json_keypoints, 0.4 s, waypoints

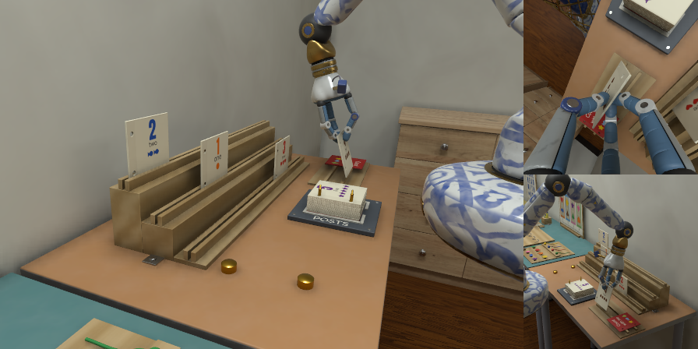R 417 -187 115, -33 0 -94, 94 0 -33, 0, tips 0 -11 146, 6 4 146, -6 4 146. Base. Camera 277 701 301, 34 -89 -31, -93 -37 5
{"arm": {"points": [456.7, -186.3, 228.5, 407.1, -186.8, 118.8, 426.2, -186.8, 112.0], "thumb": [0.0, -10.6, 146.2], "index": [5.9, 3.7, 145.7], "middle": [-5.9, 3.7, 145.7]}, "base": [0.0, 0.0, 0.000]}

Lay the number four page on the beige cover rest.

{"arm": {"points": [454.8, -188.7, 210.8, 405.0, -188.4, 101.2, 423.8, -188.3, 94.5], "thumb": [0.0, -1.2, 141.3], "index": [-5.1, -3.3, 138.0], "middle": [5.1, -3.3, 138.1]}, "base": [0.0, -0.2, 0.000]}
